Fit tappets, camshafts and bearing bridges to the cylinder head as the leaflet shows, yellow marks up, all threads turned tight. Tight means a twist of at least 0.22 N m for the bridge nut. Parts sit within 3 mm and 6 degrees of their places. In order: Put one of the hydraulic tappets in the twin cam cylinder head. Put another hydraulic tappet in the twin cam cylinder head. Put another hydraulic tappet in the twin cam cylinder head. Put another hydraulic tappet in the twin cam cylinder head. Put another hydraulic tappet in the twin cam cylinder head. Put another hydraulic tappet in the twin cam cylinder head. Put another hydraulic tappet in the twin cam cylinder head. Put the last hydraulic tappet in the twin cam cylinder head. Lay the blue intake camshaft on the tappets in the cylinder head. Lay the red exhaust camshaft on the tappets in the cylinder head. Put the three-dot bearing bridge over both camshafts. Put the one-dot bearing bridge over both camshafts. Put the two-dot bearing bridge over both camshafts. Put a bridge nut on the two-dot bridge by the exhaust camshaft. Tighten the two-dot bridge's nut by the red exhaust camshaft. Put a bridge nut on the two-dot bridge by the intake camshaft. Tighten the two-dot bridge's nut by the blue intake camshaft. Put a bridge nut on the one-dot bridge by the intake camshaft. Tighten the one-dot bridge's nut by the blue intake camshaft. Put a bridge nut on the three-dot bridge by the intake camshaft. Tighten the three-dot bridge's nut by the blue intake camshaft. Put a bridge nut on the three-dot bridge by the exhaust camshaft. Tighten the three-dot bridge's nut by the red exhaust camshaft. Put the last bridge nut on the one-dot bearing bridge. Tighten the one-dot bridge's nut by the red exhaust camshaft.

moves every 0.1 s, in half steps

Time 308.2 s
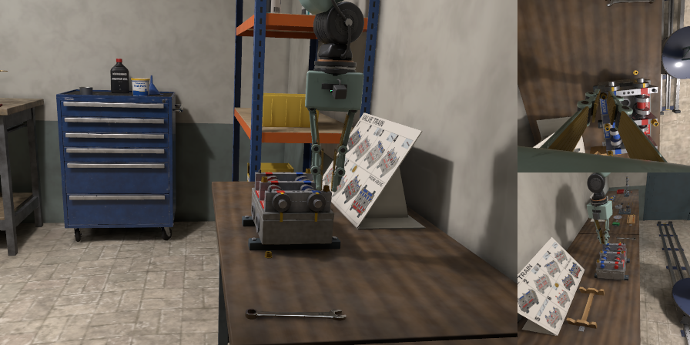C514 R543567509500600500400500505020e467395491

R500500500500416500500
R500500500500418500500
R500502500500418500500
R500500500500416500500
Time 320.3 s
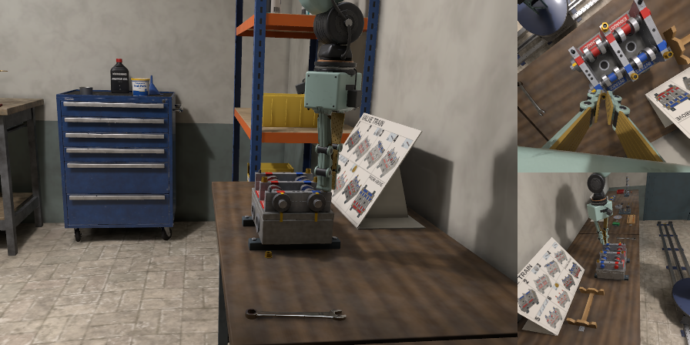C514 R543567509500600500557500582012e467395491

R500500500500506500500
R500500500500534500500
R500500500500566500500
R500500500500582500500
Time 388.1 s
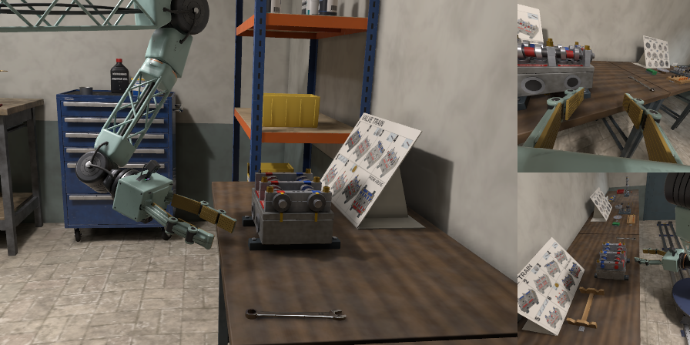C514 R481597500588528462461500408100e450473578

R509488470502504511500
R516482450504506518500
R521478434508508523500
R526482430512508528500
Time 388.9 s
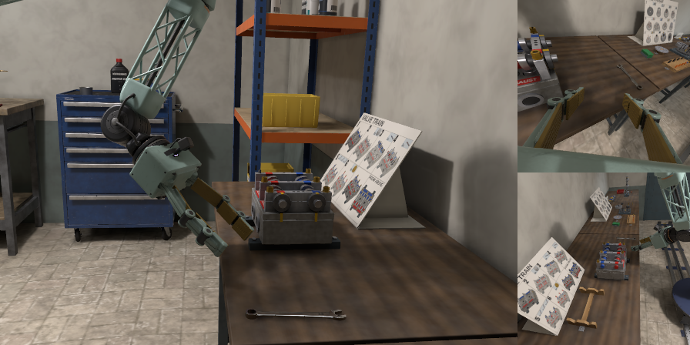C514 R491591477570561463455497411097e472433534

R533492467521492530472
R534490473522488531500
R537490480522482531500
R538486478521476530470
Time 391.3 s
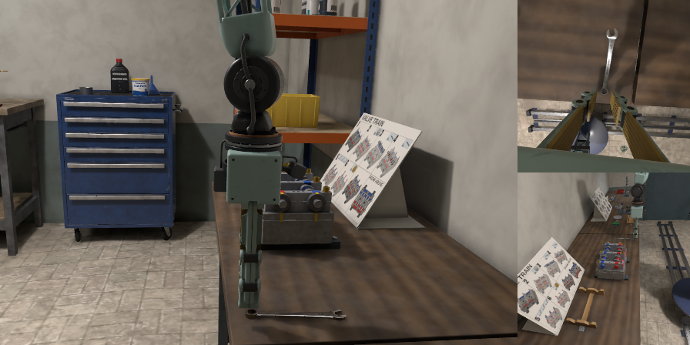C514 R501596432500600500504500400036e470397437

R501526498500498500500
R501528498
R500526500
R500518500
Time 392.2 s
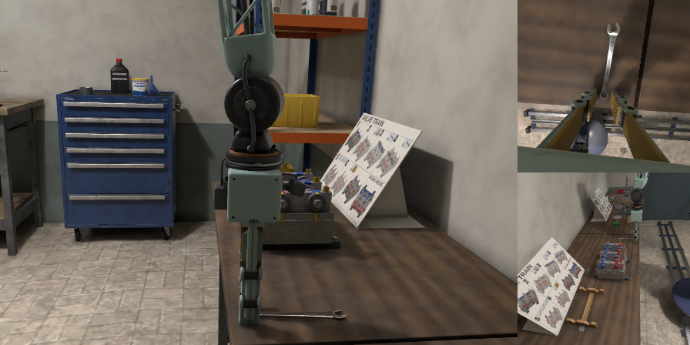C514 R501603432500600500505500400036e474403437

hold
hold
hold
hold
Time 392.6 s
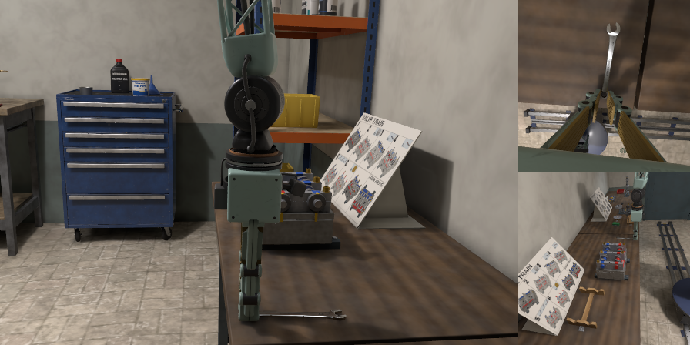C514 R501603432500600500505500400018e474403436

hold
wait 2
R500492500
R498482503
R495458511501498498500
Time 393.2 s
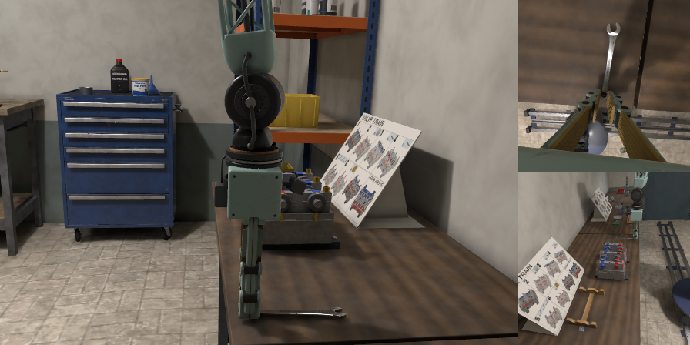C514 R501601432500600500505500400018e473402437

R489438522500494500500
R481422536500490500500
R474422550500488503500
R467426560500486503500
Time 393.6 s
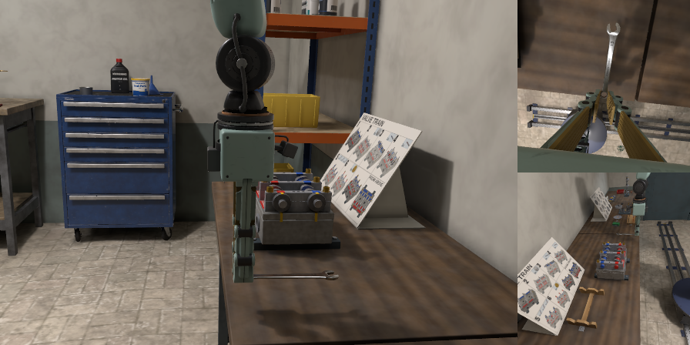C514 R498589437501600499510499401018e464388444

R465428566500484503500
R464428570502482501500
R463430572502482501500
R460434572502482504500
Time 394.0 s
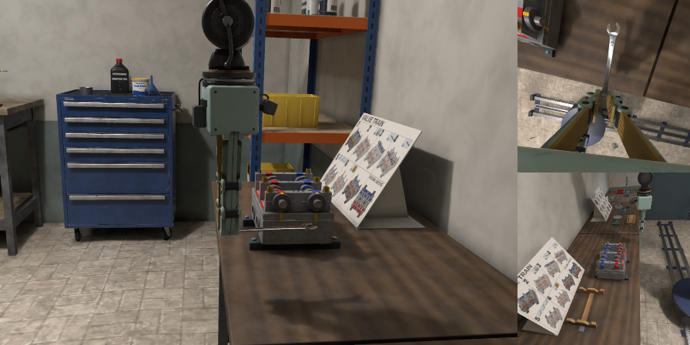C514 R489571453502600499523498403018e452374456

R460440575502480504500
R458454578503480502500
R457468583503480502500
R455484589503478502500
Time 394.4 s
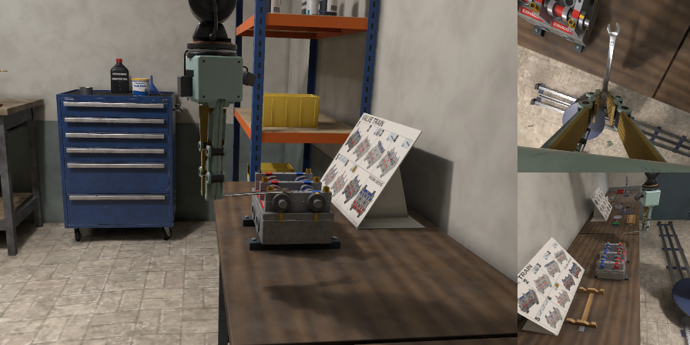C514 R482562467501600499535498406018e441365468

R453494592502476504500
R453506589503478502500
R455514583503480502500
R464536567504484501500
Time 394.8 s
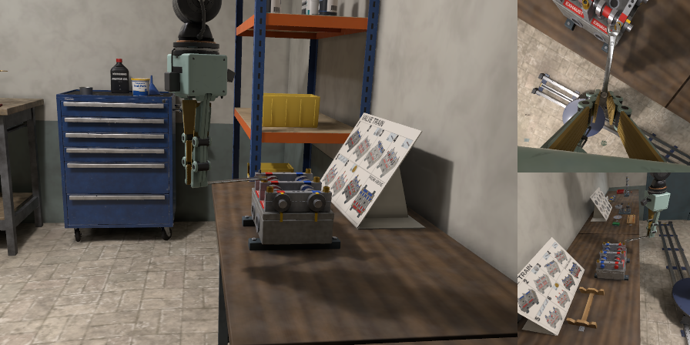C514 R471561488501600498552498414018e438364482

R475558551503488502500
R486582529503492502500
R492594514
R496596505
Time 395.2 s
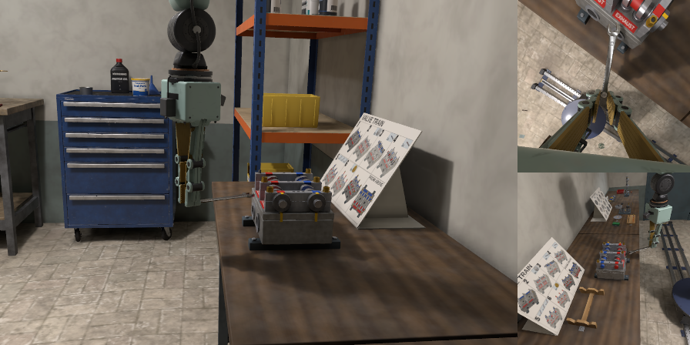C514 R467574495499600499557500418018e450376491

R499590502
R500580500
R500566500
R500548500
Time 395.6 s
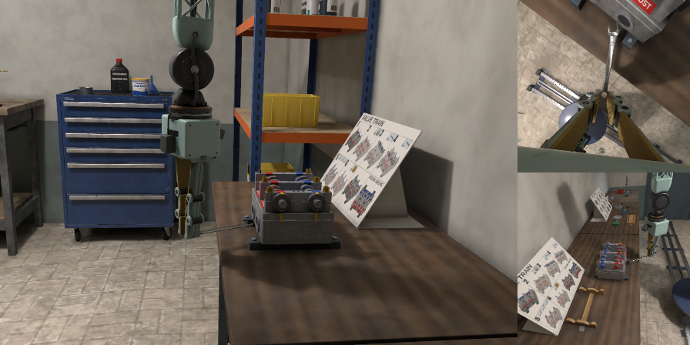C514 R467594496499600500557500418018e463392495

R500530500
R500516500
hold
hold
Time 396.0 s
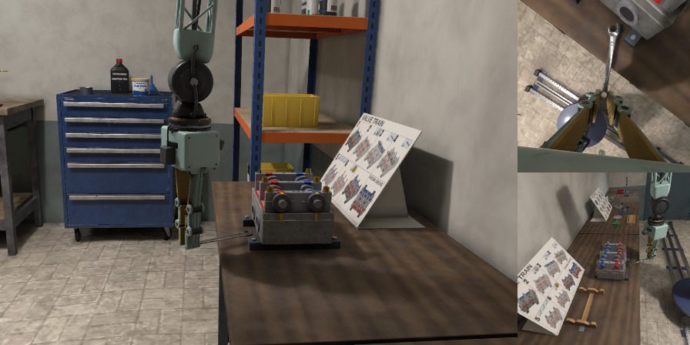C514 R467599496500600500557500418018e466396495

R500500500
hold
hold
hold
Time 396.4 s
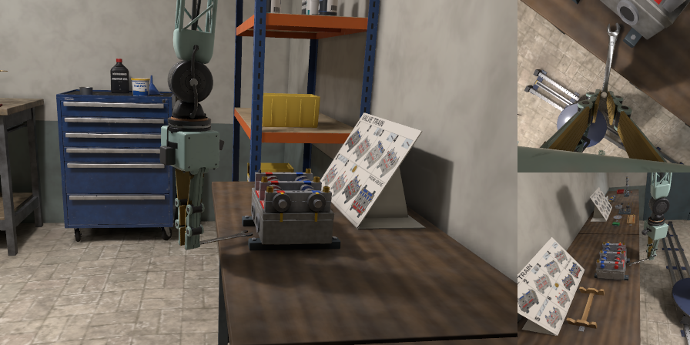C514 R467599496500600500557500418018e466396495

R500504500501498498500
R500510500
R500514500
R500514500
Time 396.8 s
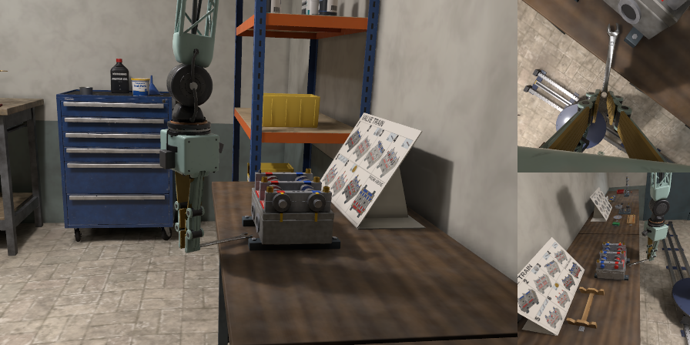C514 R467601496500600500558500418018e468398496

R500512500
R500510500
R503504502
R506500505
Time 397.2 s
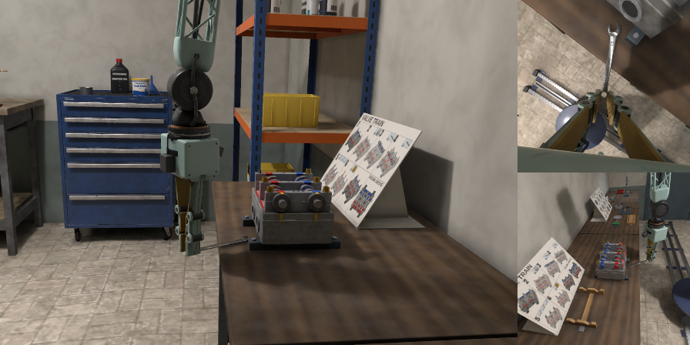C514 R467603496500600500558500418018e469400496

R513498509
R519500514
R526500519
R532500521
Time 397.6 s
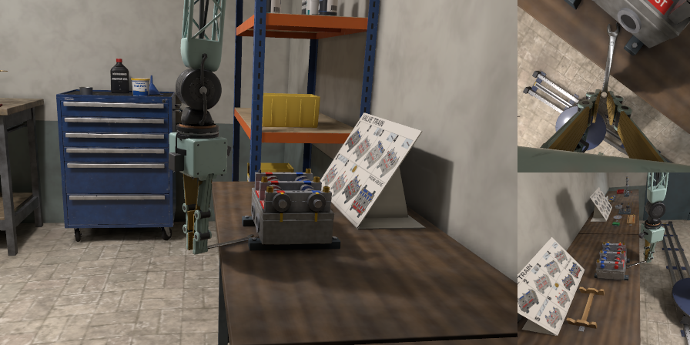C514 R472602499500600500558500418018e469400498

R537498524
R537500527
R537500527
R538500525
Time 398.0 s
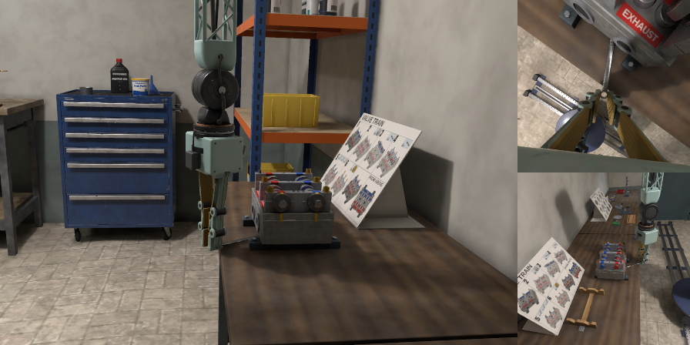C514 R480602505499600500558500418018e468400501

R535498523
R532498523
R529500521
R523500516
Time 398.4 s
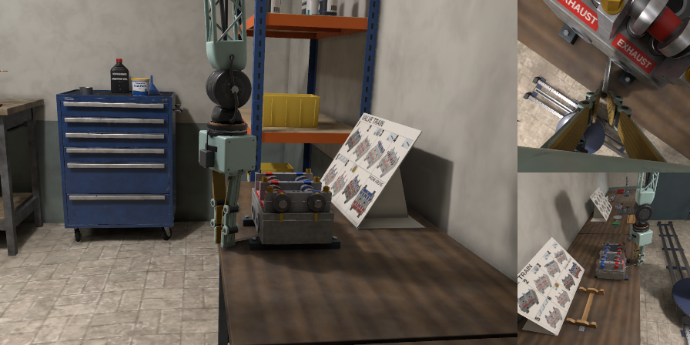C514 R486602509499600500558500418018e468401503

R516500512
R509500509500500497500
R498500513500504497500
R490500520501506498500
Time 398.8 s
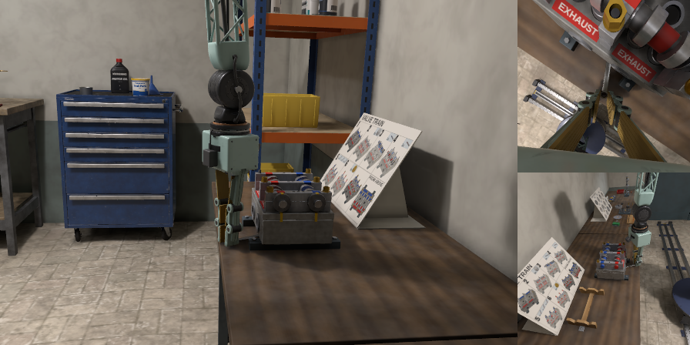C514 R488602512501600500556500417018e468402505

R483498513501500498500
R480500500500490500500
R479500495500486500500
R479500495500488500500
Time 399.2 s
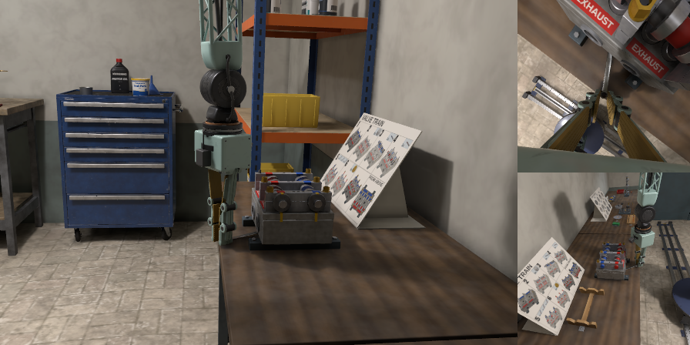C514 R483603512501600500561499421018e467401506

R479498495499488502500
R480498493499486502500
R480500493499486502500
R479500495500488500500
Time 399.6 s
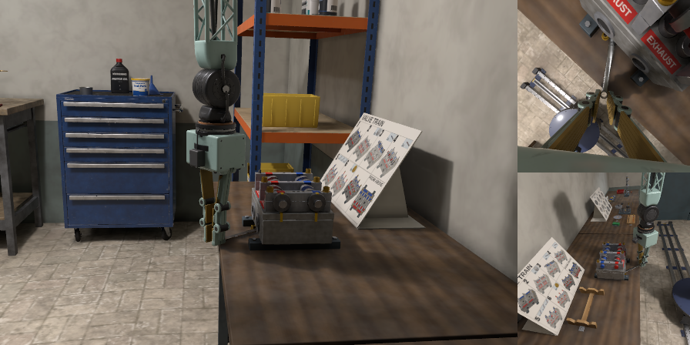C514 R479602511500600500569500427018e466401506

R474500498
R470500501500500500500
R464500501499504502500
R460500501499504502500
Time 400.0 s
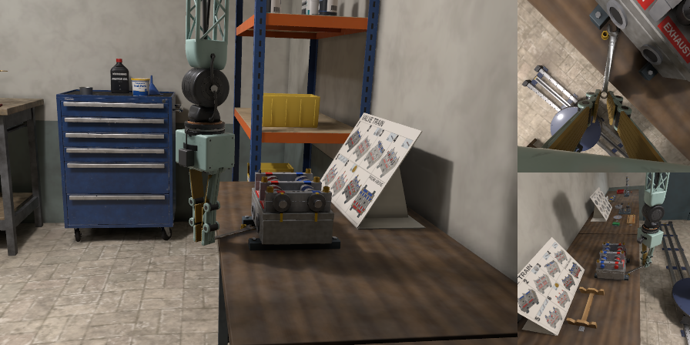C514 R473602511500600500569500427018e465400508

R462502502500504500500
R461502499
R463500500500504500500
R463498500499504502500
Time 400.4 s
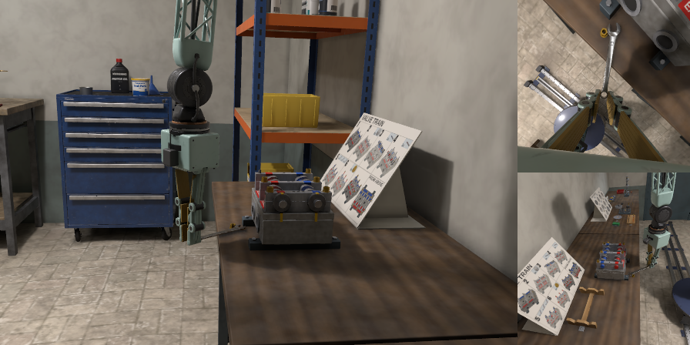C514 R465602511501600500567500425018e464400511

R476496500
R490492500
R501478498
R505462496
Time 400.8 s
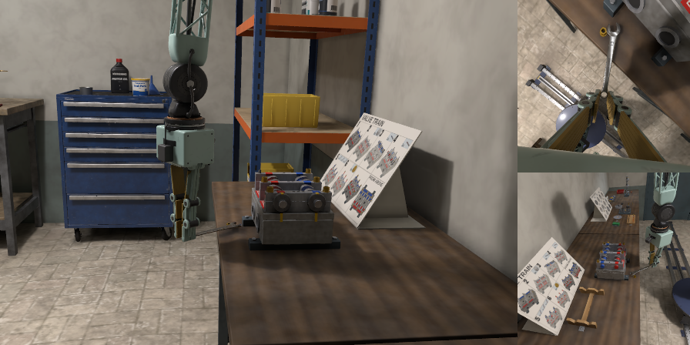C514 R462599511500600500566500425018e462398511

R506450492
R506446495
R505458496
R502474497
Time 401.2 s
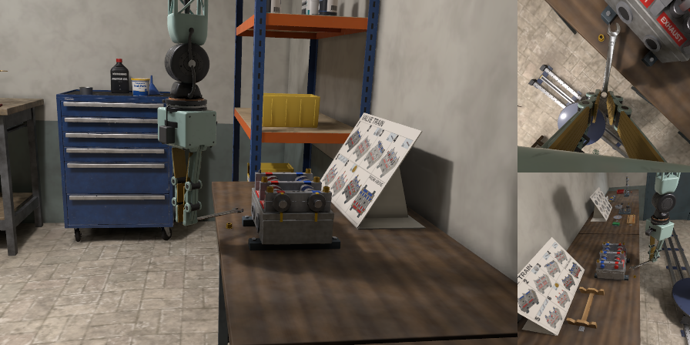C514 R464589510500600500566500425018e456388507

R502488497
hold
hold
hold
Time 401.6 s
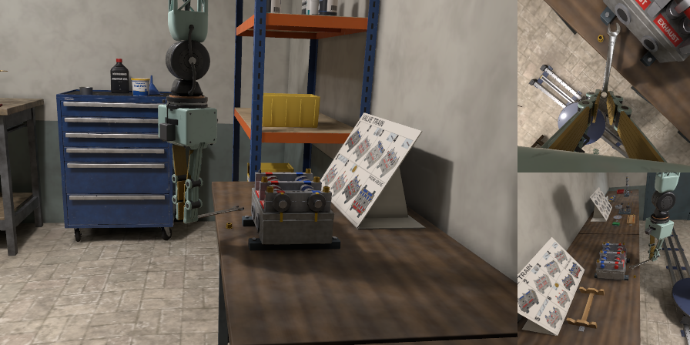C514 R464588510500600500566500425018e455386506

hold
R500490500501500498500
R499480502
R500460500
R502446497500502500500
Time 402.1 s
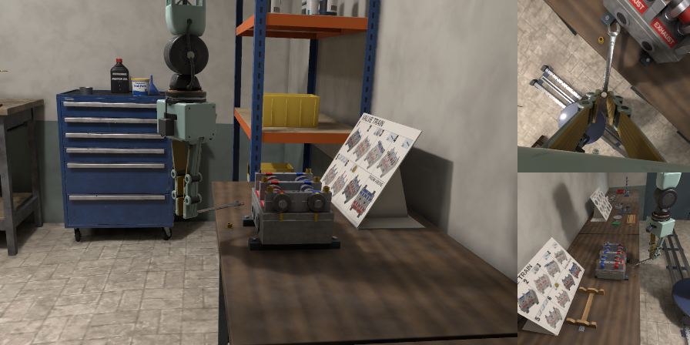C514 R464586510500600500566500425018e452382505

R504432488
R513420475500506500500
R522416456500512500500
R531424433499518502500
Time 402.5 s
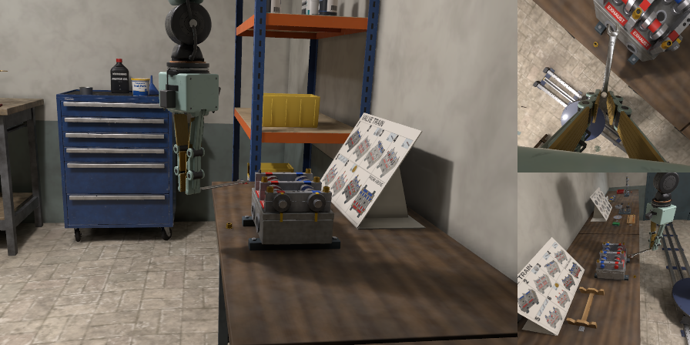C514 R466568504501600501563500422018e440369495

R540446418499520502500
R545470407499522502500
R547492401498524499500
R547510401497524498500
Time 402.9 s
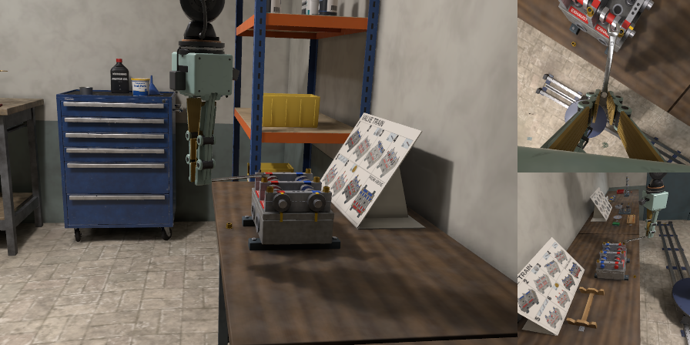C514 R475560486499600502550502413018e439364478

R548526404497524498500
R545542407496524499500
R544552408496522499500
R543556410495522496500
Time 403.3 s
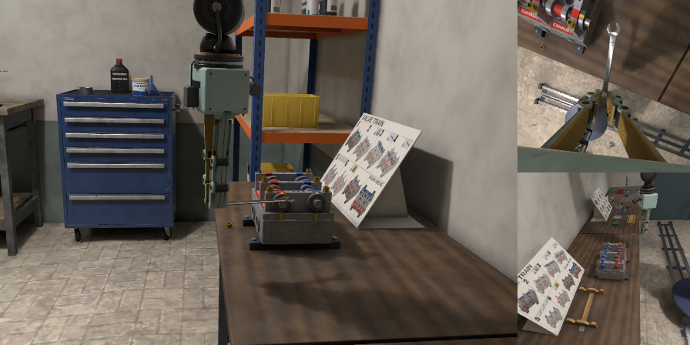C514 R484568466498600502534502406018e449371464

R544558408495522496500
R543558410495522496500
R543558410497522498500
R539560415497520498500
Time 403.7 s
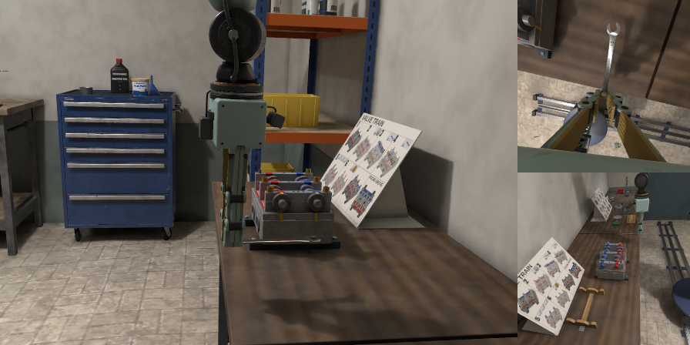C514 R493579448499600501518501402018e460382450

R537562421498518496500
R531562433496516495500
R523560448495512496500
R514554471497508498500
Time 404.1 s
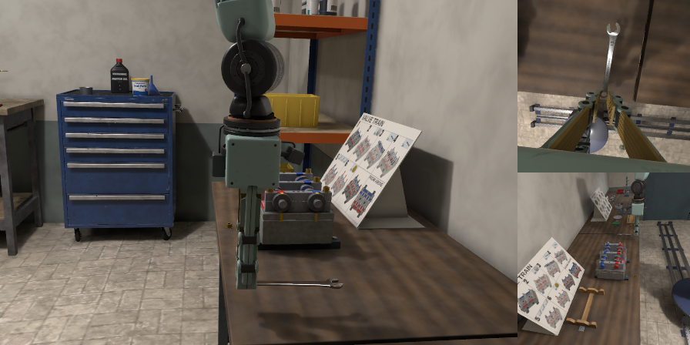C514 R500592434499600501507501400018e468394438

R509546484
R502532494
R500520500
R499510502
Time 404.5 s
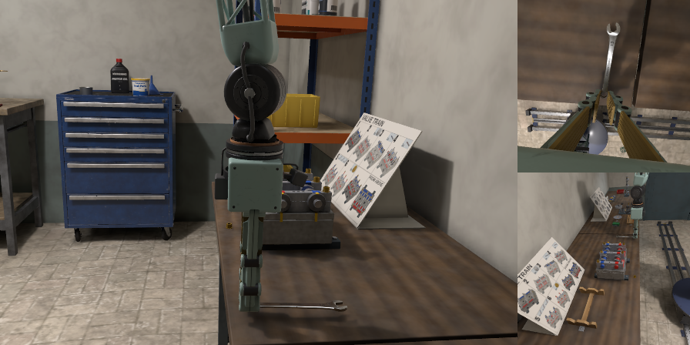C514 R501599431500600500505500400018e472400436

hold
R500502500
hold
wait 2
R500502500
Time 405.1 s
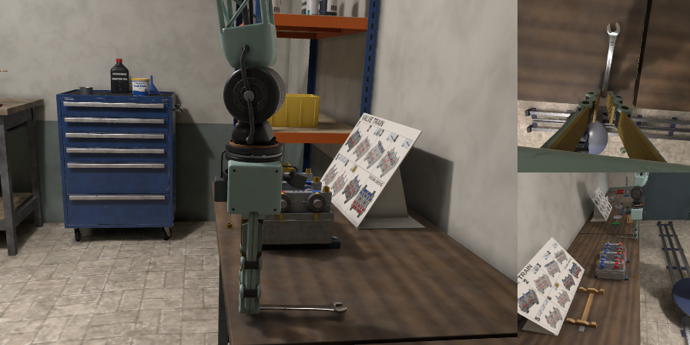C514 R501600432500600500505500400018e472401436

R500508500
R500512500
R500512500
R500510500
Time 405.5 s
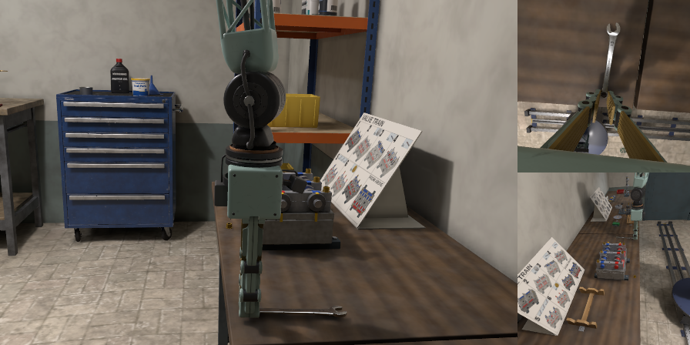C514 R501602432500600500505500400018e474402436

R500508500498500499516
hold
hold
hold
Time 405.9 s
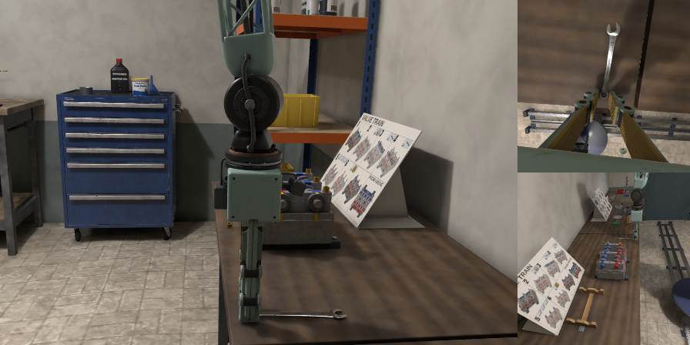C514 R501603432500600499505499400034e474403437

hold
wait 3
R499490502
R498478503500498500500
R498460513500492500500
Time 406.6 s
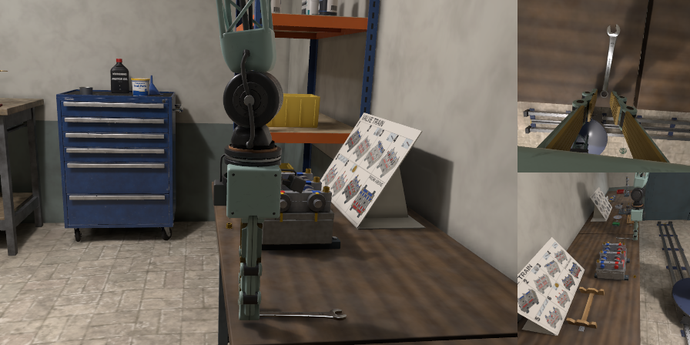C514 R501600432501600499506499400034e473401437

R497450528500482500500
R494458550500464500500
R491478570500450503500
R488494588500438503500
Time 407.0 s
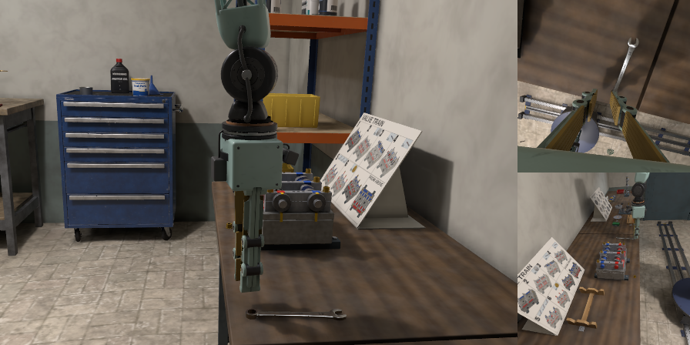C514 R500592442501600500529499404034e469394445

R487498599500430500500
R486500601500428500500
R487500604502426501500
R487500604502426501500
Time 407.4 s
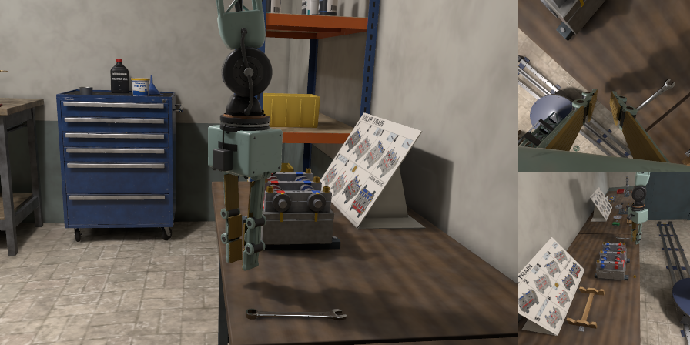C514 R497592463501600499574499432034e469393463

R487500604502428501500
R487502604502428501500
R485502603503428502500
R485500603503426502500
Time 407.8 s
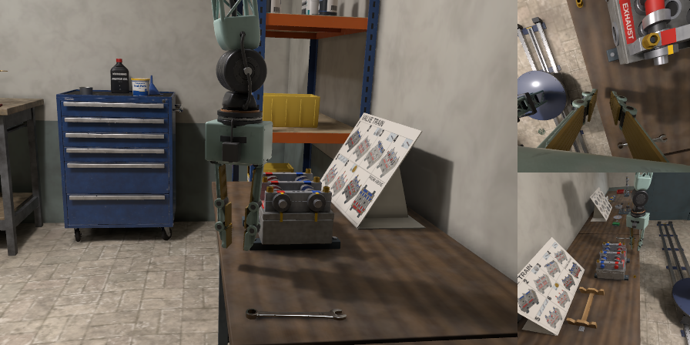C514 R494592485500600499598499480034e467393481

R488500602502428501500
R488500602503428500500
R487500604503428500500
R485500603503428502500
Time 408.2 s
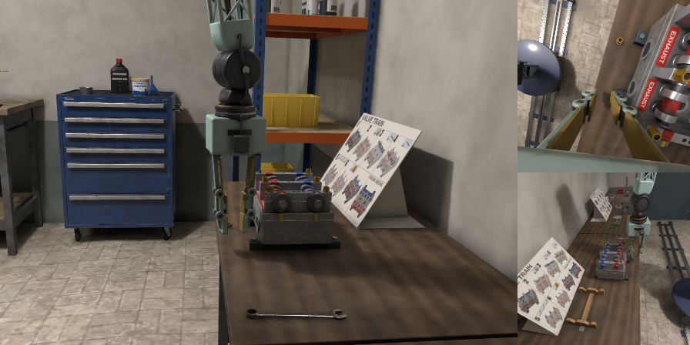C514 R491592506501600498594500533034e463393499

R484500604503428502500
R486502601503428502500
R488502598503432500500
R489502586503440500500
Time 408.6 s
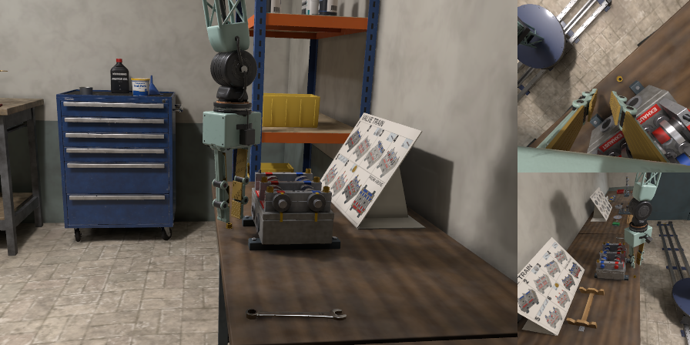C514 R488592528500600498564501577034e458394515

R490500572504450501500
R492500549504466501500
R496504529504480501500
R498510513503490500500
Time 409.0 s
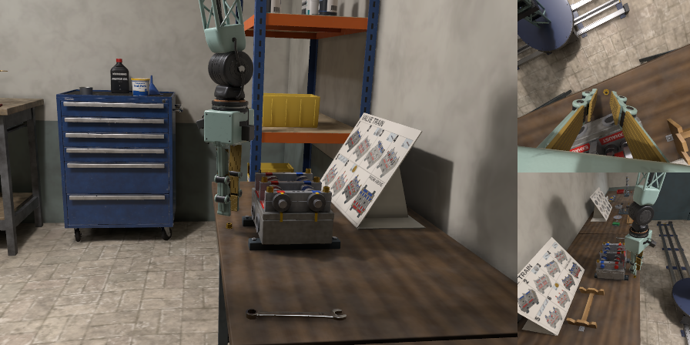C514 R486592538501600499542501591034e455395523

R501516506
R502512501502500501500
hold
R500502500
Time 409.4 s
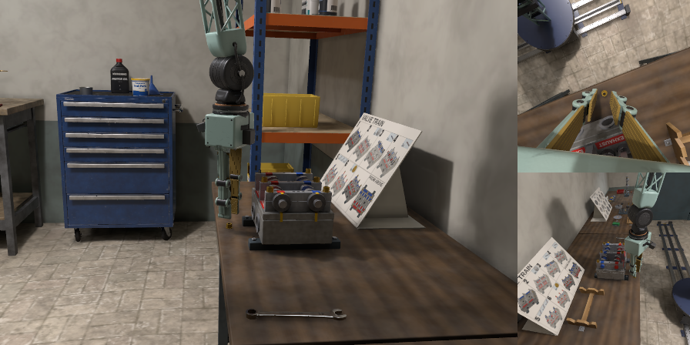C514 R487595540500600500539500592034e456397524

hold
R498502499
hold
hold
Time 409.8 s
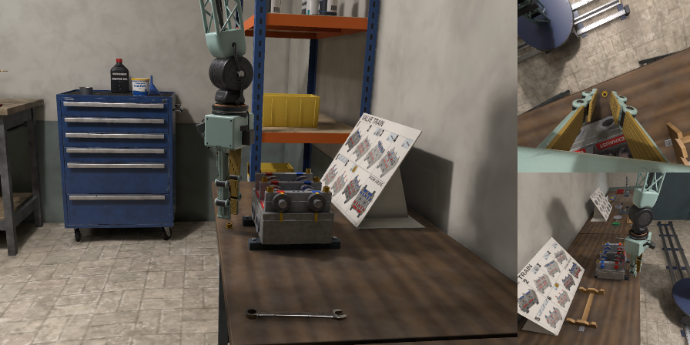C514 R486595540500600500539500592034e456398524

hold
R502504501500490500500
R502510501500480500500
R503516500500476500500
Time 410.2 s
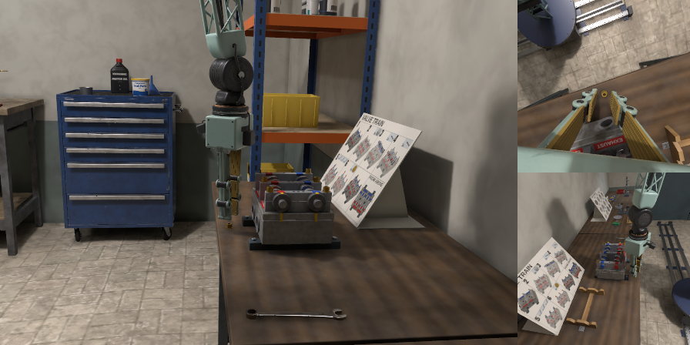C514 R486596540500600500533500595034e457398524

R503518500500474500500
R502520501500474500500
R500520500500476500500
R500516500500476500500
